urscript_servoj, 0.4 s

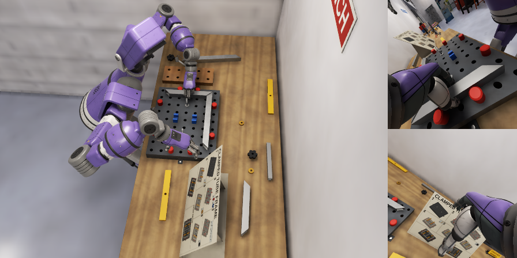R joints 92 108 -27 125 -76 82 -155, 346 -382 367, 0 0 -100, 100 0 0, 96, tips 15 -12 123, 21 106 124, 4 106 125, -13 107 122. L joints 95 81 -91 136 96 -46 -46, 301 171 62, 1 0 -100, 0 100 0, 25, tips 16 -26 125, 24 -66 125, 6 -66 126, -11 -43 56. Torso joints 405. Base. Camera 491 -1074 1529, -8 56 -82, 99 10 -2
servoj([1.6087, 1.8928, -0.4754, 2.1775, -1.3235, 1.4241, -2.7025]) # right
rq_move(0) # right
set_thumb([0.015, -0.012, 0.123]) # right
set_index([0.021, 0.106, 0.124]) # right
set_middle([0.004, 0.106, 0.125]) # right
set_ring([-0.013, 0.107, 0.122]) # right
servoj([1.6551, 1.4106, -1.5883, 2.3698, 1.6729, -0.8096, -0.7976]) # left
rq_move(188) # left
set_thumb([0.016, -0.026, 0.125]) # left
set_index([0.024, -0.066, 0.125]) # left
set_middle([0.006, -0.066, 0.126]) # left
set_ring([-0.011, -0.043, 0.056]) # left
set_torso([0.405])
set_base([0.000, 0.000, 0.0000])

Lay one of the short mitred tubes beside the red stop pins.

servoj([1.6904, 1.4335, -1.5468, 2.3962, 1.7216, -0.8595, -0.7831]) # left
rq_move(172) # left
set_thumb([0.015, -0.022, 0.125]) # left
set_index([0.024, -0.070, 0.125]) # left
set_middle([0.006, -0.070, 0.126]) # left
set_ring([-0.010, -0.043, 0.056]) # left
